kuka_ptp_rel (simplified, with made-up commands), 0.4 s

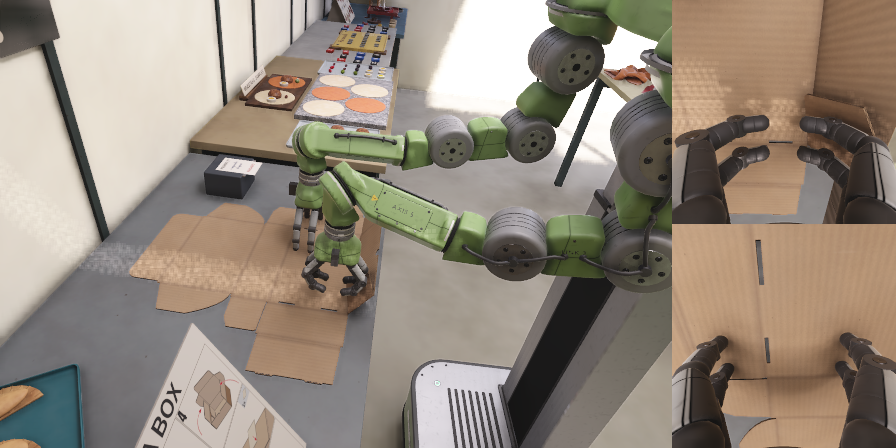R joints -6 9 59 25 37 -114 -44, 583 -149 15, 1 0 -100, 5 100 0, 125, tips 18 -70 146, 18 71 146, -18 70 146, -18 -70 147. L joints -16 -13 75 39 44 -125 57, 496 75 36, 0 -1 -100, -100 5 0, 29, tips 18 23 130, 18 -23 131, -18 -23 130, -18 23 131. Torso joints 674. Base. Camera 471 764 697, 4 -81 -58, -99 -9 7

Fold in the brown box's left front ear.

R: PTP_REL {A1 0.00, A2 -0.18, A3 0.17, A4 0.09, A5 0.03, A6 -0.06, A7 0.03}
R: GRIP(109.9)
R: SET_middle({middle_x 0.0, middle_y 0.1, middle_z 1.1})
L: PTP_REL {A1 1.66, A2 9.82, A3 1.70, A4 -7.93, A5 3.71, A6 -5.87, A7 2.06}
L: GRIP(30.2)
